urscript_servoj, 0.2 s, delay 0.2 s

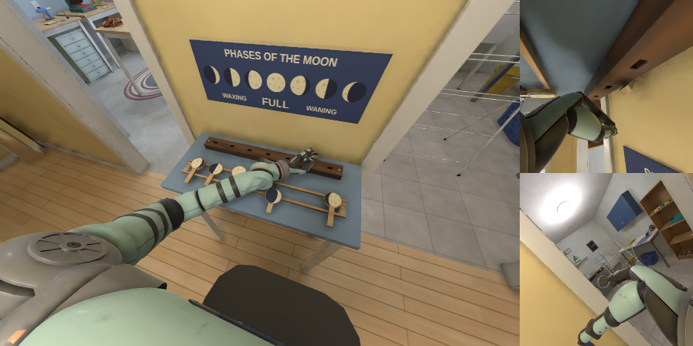R joints 9 130 27 134 -154 61 -6, 482 -225 1317, 80 59 -5, 59 -81 -3, 81, tips 13 -10 103, 18 89 104, 3 90 105. L joints 34 29 -42 93 39 -11 -138, 580 20 895, 84 -37 39, 0 72 70, 0, tips 12 -34 104, 14 -43 106, 5 -37 57. Torso joints 233. Base. Head 20 46. Camera 137 26 1348, 54 23 -81, 34 -94 -5
servoj([0.1506, 2.2708, 0.4798, 2.3326, -2.6868, 1.0706, -0.1056]) # right
rq_move(0) # right
set_thumb([0.013, -0.010, 0.103]) # right
set_index([0.018, 0.089, 0.104]) # right
set_middle([0.003, 0.090, 0.105]) # right
servoj([0.5937, 0.4981, -0.7274, 1.6278, 0.6871, -0.1847, -2.4172]) # left
rq_move(255) # left
set_thumb([0.012, -0.034, 0.104]) # left
set_index([0.014, -0.043, 0.106]) # left
set_middle([0.005, -0.037, 0.057]) # left
set_torso([0.233])
set_base([0.000, 0.000, 0.0000])
set_head([0.3463, 0.8114])

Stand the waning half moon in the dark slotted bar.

servoj([0.1508, 2.2700, 0.4795, 2.3334, -2.6878, 1.0712, -0.1055]) # right
servoj([0.5432, 0.4191, -0.6248, 1.6799, 0.6991, -0.3731, -2.3061]) # left
rq_move(174) # left
set_thumb([0.012, -0.005, 0.105]) # left
set_index([0.012, -0.073, 0.108]) # left
set_middle([0.005, -0.037, 0.061]) # left
set_base([0.000, 0.000, -0.0002])
